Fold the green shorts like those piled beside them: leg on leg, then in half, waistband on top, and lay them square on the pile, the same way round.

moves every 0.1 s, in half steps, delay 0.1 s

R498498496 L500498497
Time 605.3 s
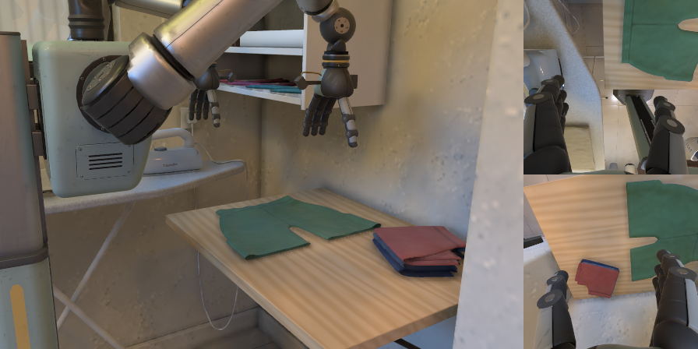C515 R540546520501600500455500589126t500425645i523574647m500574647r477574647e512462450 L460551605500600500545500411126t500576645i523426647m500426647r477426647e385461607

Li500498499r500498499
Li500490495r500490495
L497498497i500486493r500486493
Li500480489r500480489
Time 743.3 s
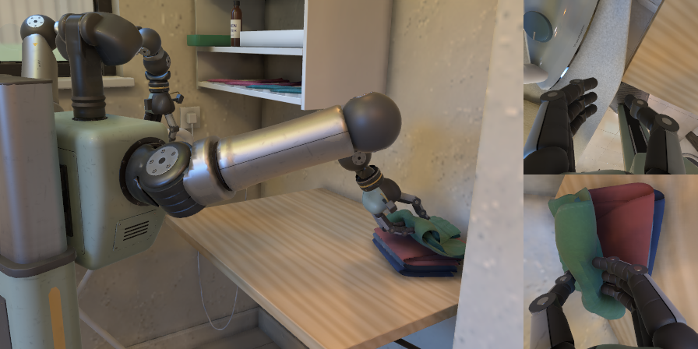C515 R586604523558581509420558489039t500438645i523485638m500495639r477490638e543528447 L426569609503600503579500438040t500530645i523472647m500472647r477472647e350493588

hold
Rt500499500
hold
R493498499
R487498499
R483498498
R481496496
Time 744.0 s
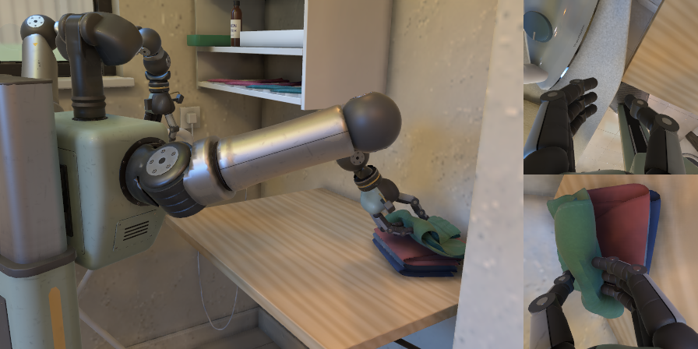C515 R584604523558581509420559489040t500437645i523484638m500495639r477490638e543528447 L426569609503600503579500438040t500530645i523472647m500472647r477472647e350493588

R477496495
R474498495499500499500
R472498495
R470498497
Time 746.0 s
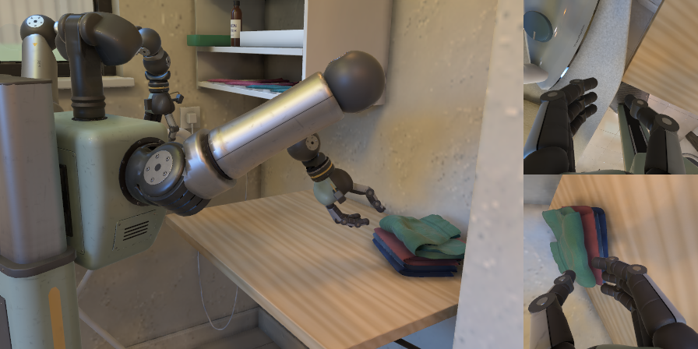C515 R556597518558581509420559488040t500437645i523484638m500495639r477490638e536512449 L426569609503600503579500438040t500530645i523472647m500472647r477472647e350493588

R491492495
R496496499
hold
hold
R508494497
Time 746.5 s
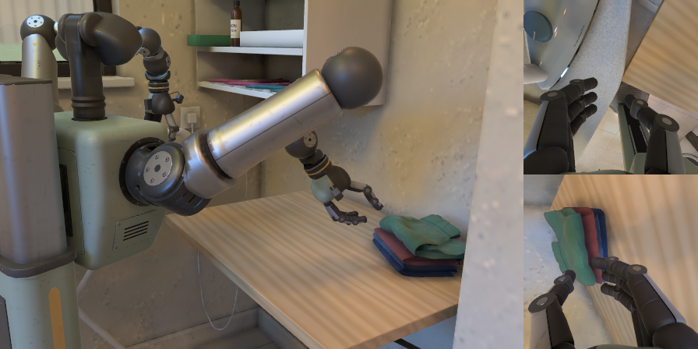C515 R555596517558581509420559489040t500437645i523484638m500495639r477490638e535510449 L426569609503600503579500438040t500530645i523472647m500472647r477472647e350493588

R518490492
R528490490500500497500
R532490489e501508482
R536488490e500510476
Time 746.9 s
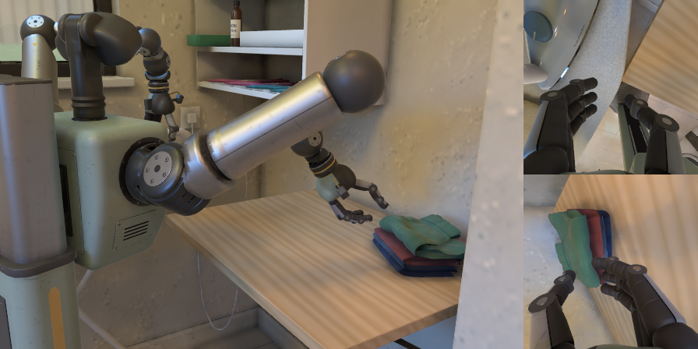C515 R559594516559580508420559488040t500437645i523484638m500495639r477490638e535512446 L426569609503600503579500438040t500530645i523472647m500472647r477472647e350493588

R541486488501500499500e502514474
R545488487
R548492487501500496500
R549494488
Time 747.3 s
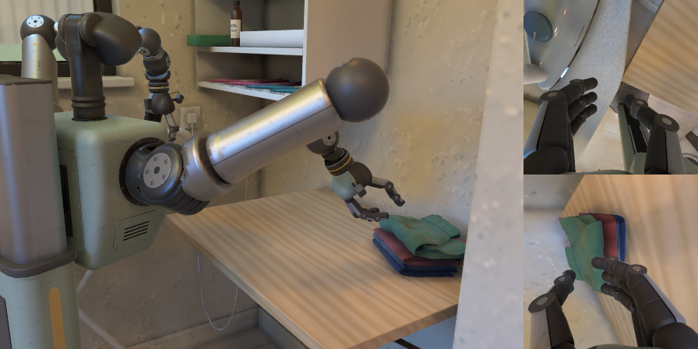C515 R568592514559580509421560489040t500437645i523484638m500495639r477490638e536515440 L426569609503600503579500438040t500530645i523472647m500472647r477472647e350493588

R549496488500500497500
R549498488500500497500
R548500490501500496500
R546500491501500496500
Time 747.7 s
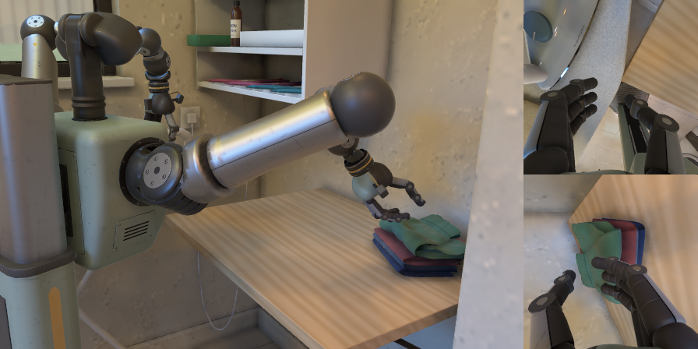C515 R579592511561579509422561489040t500437645i523484638m500495639r477490638e537520435 L426569609503600503579500438040t500530645i523472647m500472647r477472647e350493588

R544502491
R539502493500500497500e508524494
R534502493501500496500e508526494
R528504493e507520495
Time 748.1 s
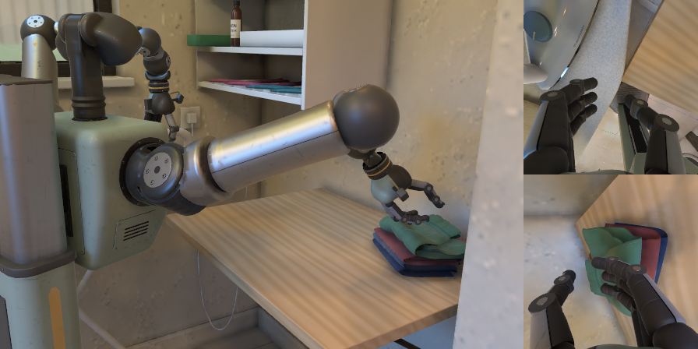C515 R589592510562578509423563489040t500437645i523484638m500494639r477490638e538525433 L426569609503600503579500438040t500530645i523472647m500472647r477472647e350493588

R521502495e506516497
R511500497
hold
hold
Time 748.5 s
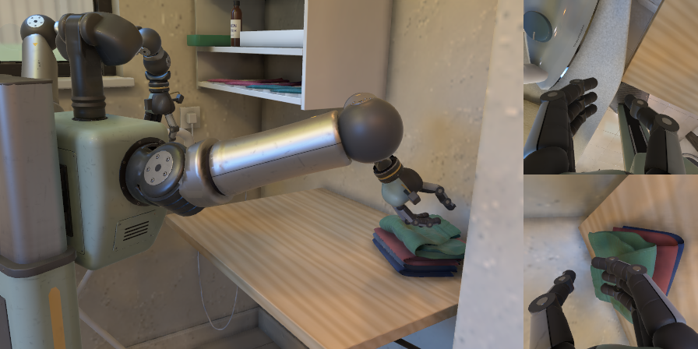C515 R595593509563577509424564489040t500437645i523484638m500495639r477490638e539529431 L426569609503600503579500438040t500530645i523472647m500472647r477472647e350493588

hold
R497500500
R497506500
R497508500
R497508500
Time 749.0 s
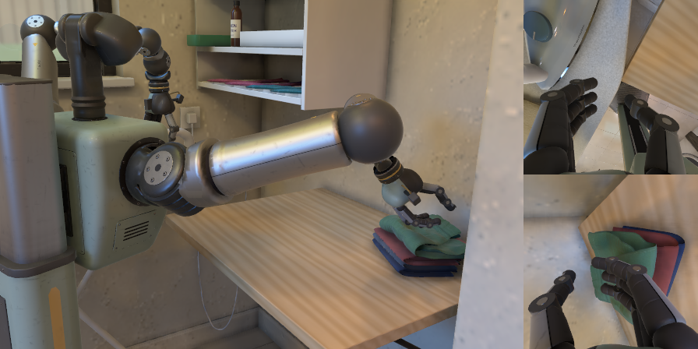C515 R595594509563577509424564489040t500437645i523484638m500494639r477490638e539529431 L426569609503600503579500438040t500530645i523472647m500472647r477472647e350493588

R494508500
R494510500
R496510499
R496510499
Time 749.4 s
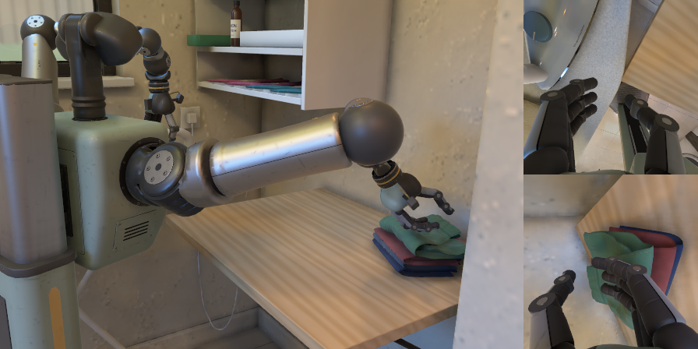C515 R594596509563577509424564489040t500437645i523484638m500495639r477490638e540530432 L426569609503600503579500438040t500530645i523472647m500472647r477472647e350493588

R496508499
R496508499
R494508500
R494508500
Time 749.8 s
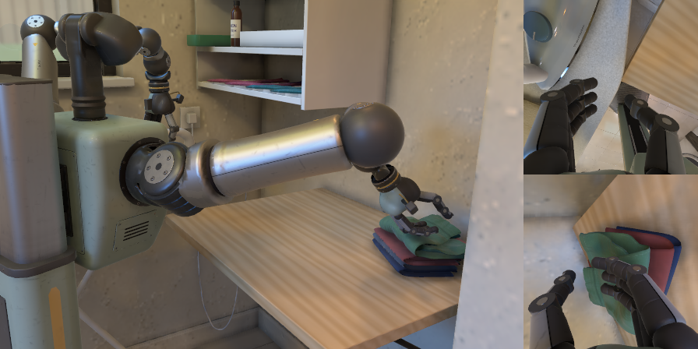C515 R594599509563577509424564489040t500437645i523484638m500495639r477490638e540531432 L426569609503600503579500438040t500530645i523472647m500472647r477472647e350493588

R494508500e504510504
R494510497e504514501
R494510497e504512501
R493506499
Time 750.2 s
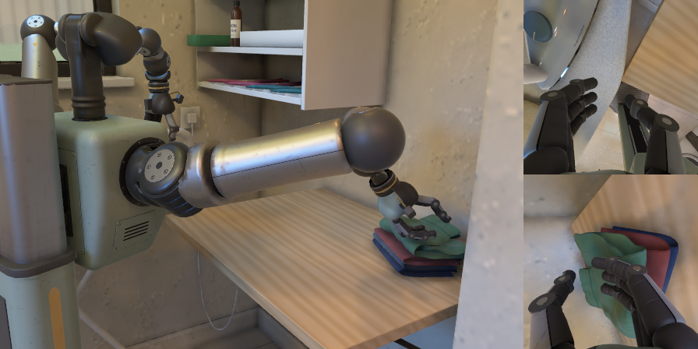C515 R593601509563577509424564489040t500437645i523484638m500494639r477490638e541533432 L426569609503600503579500438040t500530645i523472647m500472647r477472647e350493588

R493508499
R494508497
R494508497
R491508498
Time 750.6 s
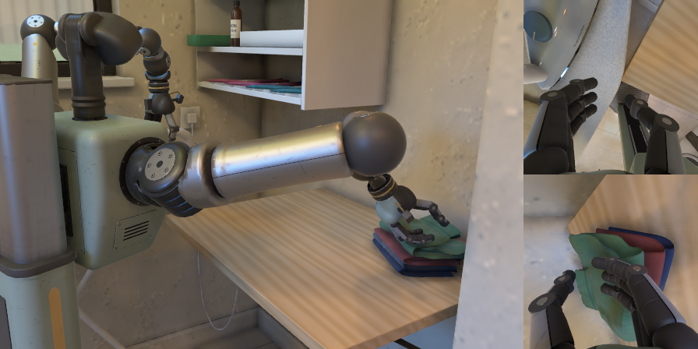C515 R592604509564577509424564489040t500437645i523484638m500494639r477490638e541534431 L426569609503600503579500438040t500530645i523472647m500472647r477472647e350493588

hold
hold
R499498499
hold
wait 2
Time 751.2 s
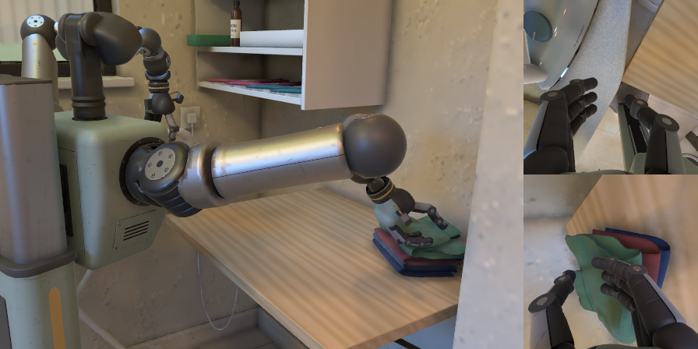C515 R591605508563577509424564489040t500437645i523484638m500494639r477490638e541534431 L426569609503600503579500438040t500530645i523472647m500472647r477472647e350493588

R497488500
R497478500
R497470503500500497500
R497466506
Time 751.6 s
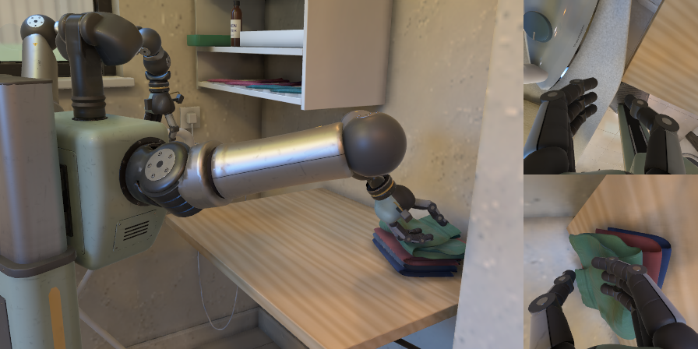C515 R591602508564577509424564489040t500437645i523484638m500494639r477490638e541534431 L426569609503600503579500438040t500530645i523472647m500472647r477472647e350493588

R496466507
R498470511
R498476523
R499478534
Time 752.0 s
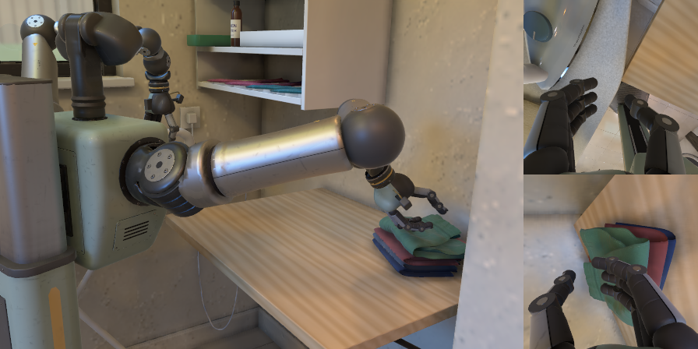C515 R591596511564576509425565489040t500437645i523484638m500494639r477490638e541531433 L426569609503600503579500438040t500530645i523472647m500472647r477472647e350493588

R499482543
R498486547
R498492547e499470554
R498494544
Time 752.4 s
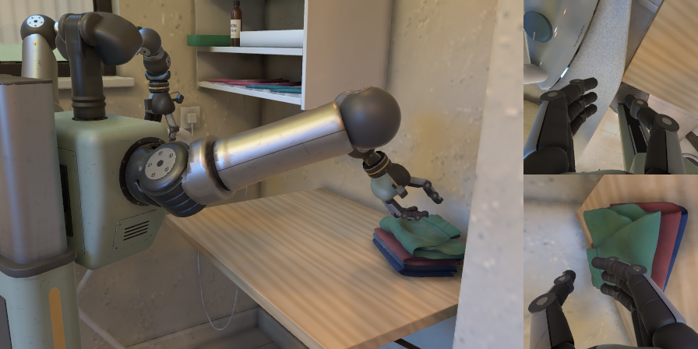C515 R591593521564576509425565489040t500437645i523484638m500494639r477490638e541525442 L426569609503600503579500438040t500530645i523472647m500472647r477472647e350492588

R497496538
R496500537
R497500535
R498500531500500500500
